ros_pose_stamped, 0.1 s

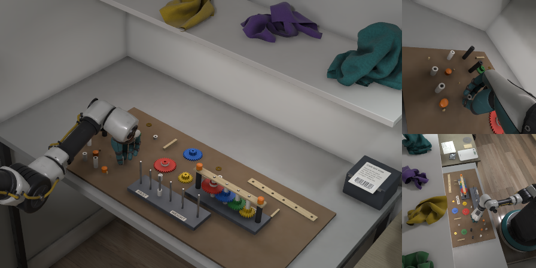R 647 -109 31, 0 0 -100, 81 58 0, 6, tips 15 36 124, 21 57 125, 4 58 125, -13 52 122, -28 54 109. Base. Camera -512 -1112 1263, 68 43 -60, 56 -82 5
pose: {position: {x: 0.6467, y: -0.1095, z: 0.0314}, orientation: {x: -0.457, y: -0.890, z: -0.001, w: 0.002}}
gripper: {position: 0.0059}
thumb: {thumb_x: 0.0148, thumb_y: 0.0363, thumb_z: 0.1244}
index: {index_x: 0.0213, index_y: 0.0566, index_z: 0.1252}
middle: {middle_x: 0.0038, middle_y: 0.0578, middle_z: 0.1250}
ring: {ring_x: -0.0125, ring_y: 0.0518, ring_z: 0.1219}
little: {little_x: -0.0276, little_y: 0.0541, little_z: 0.1094}
base: {forward: 0.0000, left: 0.0000, turn_left: 0.000}

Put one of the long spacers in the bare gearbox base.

gripper: {position: 0.0000}
thumb: {thumb_x: 0.0149, thumb_y: 0.0397, thumb_z: 0.1235}
index: {index_x: 0.0211, index_y: 0.0552, index_z: 0.1247}
middle: {middle_x: 0.0045, middle_y: 0.0564, middle_z: 0.1245}
ring: {ring_x: -0.0125, ring_y: 0.0511, ring_z: 0.1218}
little: {little_x: -0.0275, little_y: 0.0542, little_z: 0.1093}
base: {forward: 0.0000, left: -0.0001, turn_left: 0.000}
